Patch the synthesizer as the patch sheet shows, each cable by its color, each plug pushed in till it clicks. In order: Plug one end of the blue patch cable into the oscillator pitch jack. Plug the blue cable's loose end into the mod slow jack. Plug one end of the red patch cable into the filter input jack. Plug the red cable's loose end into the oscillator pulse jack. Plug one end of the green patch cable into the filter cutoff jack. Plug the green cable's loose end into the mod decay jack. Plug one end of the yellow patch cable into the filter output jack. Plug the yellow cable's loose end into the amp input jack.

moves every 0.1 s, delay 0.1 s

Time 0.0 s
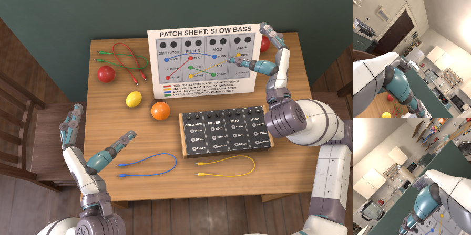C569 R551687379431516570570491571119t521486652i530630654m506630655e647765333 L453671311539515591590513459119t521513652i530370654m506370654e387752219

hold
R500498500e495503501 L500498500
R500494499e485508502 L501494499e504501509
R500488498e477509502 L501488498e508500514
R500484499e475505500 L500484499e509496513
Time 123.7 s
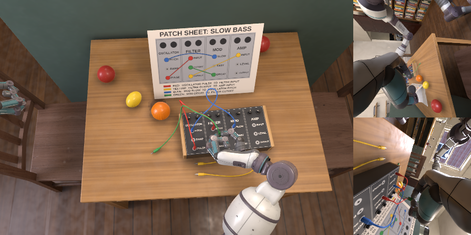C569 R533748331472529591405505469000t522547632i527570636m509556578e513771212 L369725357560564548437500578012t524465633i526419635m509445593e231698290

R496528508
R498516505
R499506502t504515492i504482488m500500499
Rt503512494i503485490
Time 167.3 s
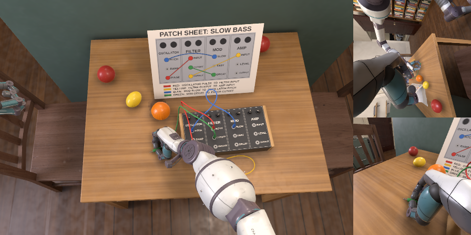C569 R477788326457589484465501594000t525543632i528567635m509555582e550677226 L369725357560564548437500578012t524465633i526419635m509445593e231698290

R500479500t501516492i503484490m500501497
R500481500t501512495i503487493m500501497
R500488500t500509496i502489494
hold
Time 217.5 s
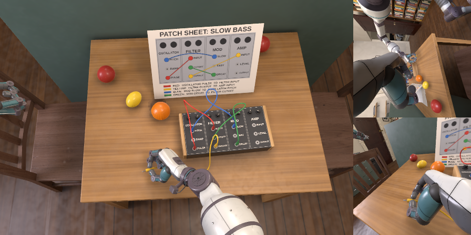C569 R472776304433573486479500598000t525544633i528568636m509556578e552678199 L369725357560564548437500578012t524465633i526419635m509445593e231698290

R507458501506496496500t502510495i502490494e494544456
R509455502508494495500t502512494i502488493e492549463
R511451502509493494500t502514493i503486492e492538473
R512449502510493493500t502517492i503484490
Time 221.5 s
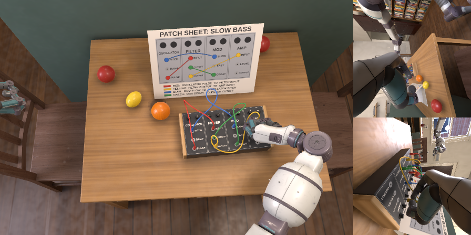C569 R570761348486563577401490490000t526544633i527568636m509556578e540732223 L369725357560564548437500578012t524465633i526419635m509445593e231697290

R500500500t502512494i502488492
Rt502510495i502490493
Ri502490494m500500501
hold
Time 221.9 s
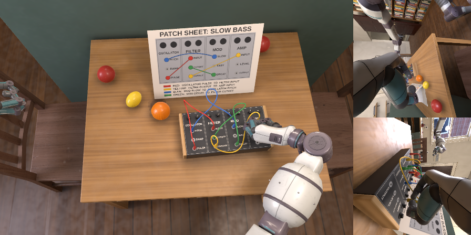C569 R570761348486562577401490490000t526544633i527568636m509556577e540732223 L369725357560564548437500578012t524465633i526419635m509445593e231697290

R500503500
R501507500
R502509500
R502507500
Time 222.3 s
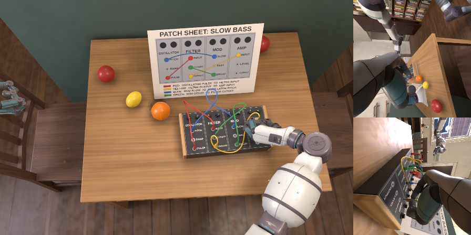C569 R570763348486562577401490490000t526544633i527568636m509556578e540732223 L369725357560564548437500578012t524465633i526419635m509445593e231697290

R501504500
hold
hold
Rt499511495i502489494
hold
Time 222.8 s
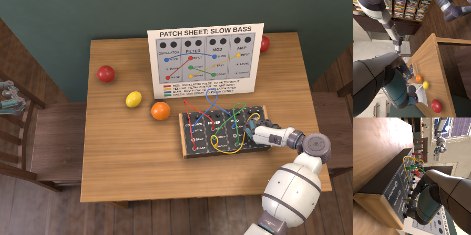C569 R571764348486562577401490490000t526544633i527568636m509556578e539733224 L369725357560564548437500578012t524465633i526419635m509445593e231697290

R500502501
R500504500
R500505500
R500505499
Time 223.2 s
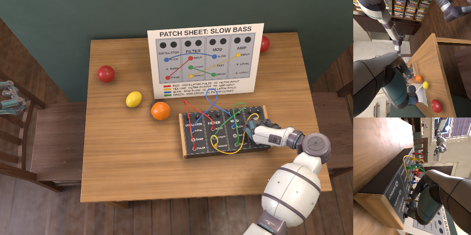C569 R571765348486562577401490490000t525544634i527568636m509556578e539733224 L369725357560564548437500578012t524465633i526419635m509445593e231697290

R500507499
R501509499t501513493i503487492
R502510500t502516492i503485491
R502511500t502518491i503482489
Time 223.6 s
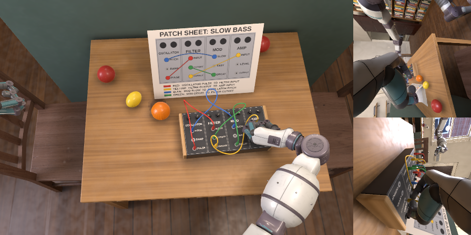C569 R571767348486562577401490490000t524544633i528568636m509556578e539734224 L369725357560564548437500578012t524465633i526419635m509445593e231697290

R502511500t503519489i502480487
R502512500t504521488i503478485
R502512501t505522488i505477484
R502512501
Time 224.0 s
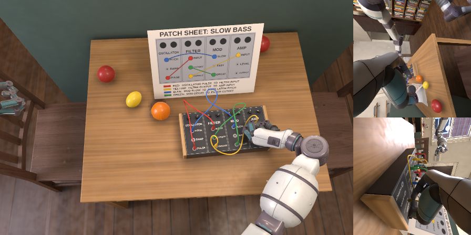C569 R571768348486561578401490490000t522545633i527569637m509556578e538735225 L369725356560564548437500578012t524465633i526419635m509445593e231697290

hold
hold
R501505501
R501503500
R501500500
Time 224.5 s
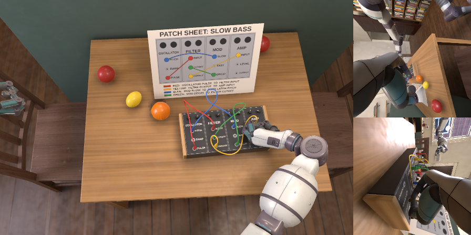C569 R571769348486562577401490490000t522546633i527569637m509556578e538735225 L369725356560564548437500578012t524465633i526419635m509445593e231697290

R500498500
hold
R500498500
hold
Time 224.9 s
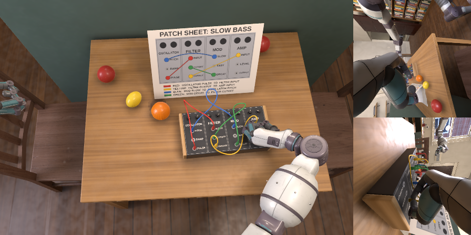C569 R571769348486562577401490490000t522546633i527569637m509556578e538735224 L370725357560564548437500578012t524465633i526419635m509445593e231697290

hold
Rt505520489i505479485m500499502
R500499500t503508495i502492492m500499506
Rt502495499i500507497m500499508
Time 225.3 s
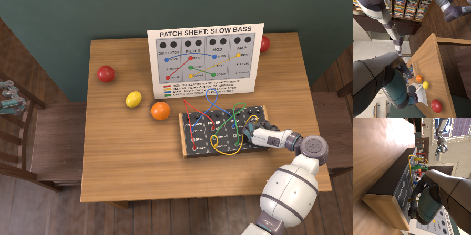C569 R571769348486562577401490490000t522545633i527569637m509556578e538735224 L370725357560564548437500578012t524465633i526419635m509445593e231697290

R500500499t502490501i499512499m500498510
Rt501489501i498513500m500500505
Rt500493501i499508501m500500506
Rt500498500i500502500
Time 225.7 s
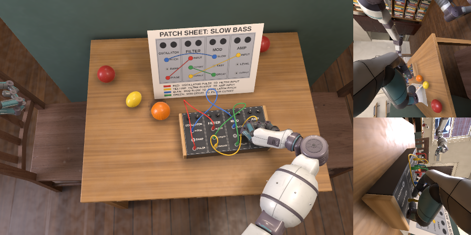C569 R571769348486562577401490490009t524537633i526579635m509554589e538735224 L369725357560564548437500578012t524465633i526419635m509445593e231697290

R500500499i500499500
R501498493t500501500
R502495485e505495483
R502492477e507494474
